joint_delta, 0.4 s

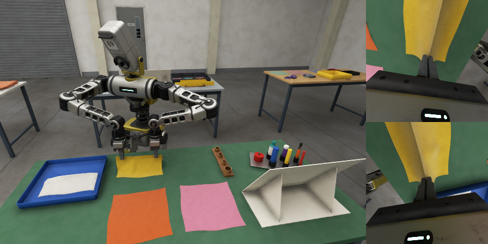R joints 88 1 -106 95 87 -75 -19, 347 70 81, 0 0 -100, 92 40 0, 2. L joints 76 71 -99 139 70 -79 3, 274 239 81, 0 0 -100, -92 -40 0, 2. Torso joints 479. Base. Camera 1097 652 738, -85 -27 -44, -30 95 1

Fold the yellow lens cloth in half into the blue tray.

R561510547523563457498498 L572518567531619428494498 T498 B500500500
